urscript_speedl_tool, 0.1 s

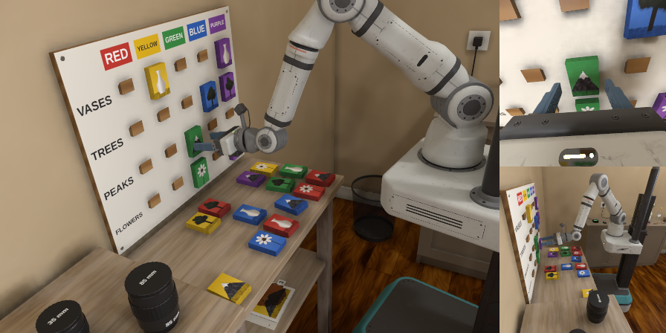R -172 473 1056, -86 18 48, 49 3 87, 72. Camera 1436, -4 47 88, 100 9 0

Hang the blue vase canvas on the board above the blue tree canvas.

speedl(in_tool([-0.060, -0.018, -0.054, 0.23, -0.62, 0.19]), a=5)
rq_move(87)
